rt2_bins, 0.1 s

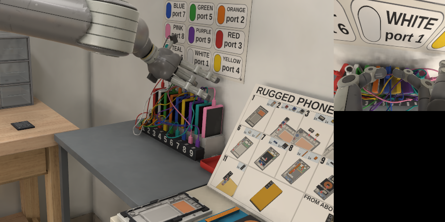R 801 -189 197, 73 -32 -60, -35 -93 8, 13, tips 0 -19 158, 30 124 157, 0 18 160, -30 124 157. Base. Camera -263 -810 473, 80 53 -29, 56 -83 4

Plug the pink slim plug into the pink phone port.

0 127 128 129 128 128 128 234 128 128 128 128 128 128 128 128 128 128 128 128 128 128 128
